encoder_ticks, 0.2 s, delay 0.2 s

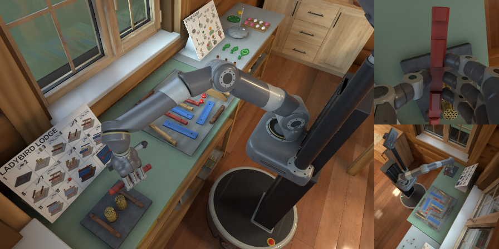R joints -35 54 32 63 -50 85 -124, 487 545 142, -4 -1 -100, -96 28 4, 14, tips 0 -19 174, 30 18 177, 0 18 177, -30 18 177. Torso joints 729. Base. Camera 66 841 1025, 33 -57 -75, -84 -55 4
1649,2659,2412,2760,1483,3017,635,14,0,-19,174,30,18,177,0,18,177,-30,18,177,729,0,0,2048

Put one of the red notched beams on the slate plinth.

1507,2801,2404,2519,1427,3125,444,0,0,4,163,30,4,173,0,4,173,-30,4,173,729,0,0,2048
